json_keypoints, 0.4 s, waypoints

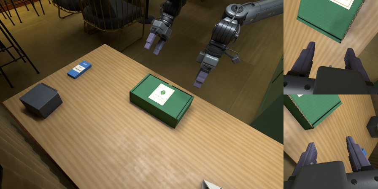R 158 -138 183, 71 -1 -70, 65 -36 67, 60. L 212 130 173, 34 -3 -94, -92 -21 -32, 60. Base. Camera 775 205 678, -55 -34 -77, -57 82 5
{"right": {"points": [72.6, -136.2, 268.0, 131.6, -123.4, 156.8, 183.9, -152.2, 210.0]}, "left": {"points": [171.1, 133.6, 285.5, 174.4, 121.4, 159.6, 248.7, 137.9, 185.6]}, "base": [0.0, 0.0, 0.000]}

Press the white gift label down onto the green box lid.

{"right": {"points": [72.7, -136.4, 267.9, 131.7, -123.7, 156.8, 184.0, -152.5, 210.1]}, "left": {"points": [163.4, 148.9, 292.5, 171.2, 137.3, 166.7, 244.0, 156.4, 195.2]}, "base": [0.0, 0.1, 0.000]}
